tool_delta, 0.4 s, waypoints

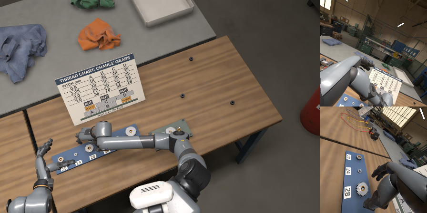R -357 1634 619, 1 100 0, -97 1 25, 67, tips 17 5 124, 27 88 125, 6 88 124, -13 40 67. L -369 1217 421, 53 45 72, 79 4 -61, 96, tips 17 13 122, 29 -106 123, 6 -107 125, -18 -107 121. Base. Camera 2581, 0 89 45, 100 0 0

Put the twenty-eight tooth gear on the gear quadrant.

R510506535500501500493t500505500i500497500m500497500r500500499 L500500500 B500500500
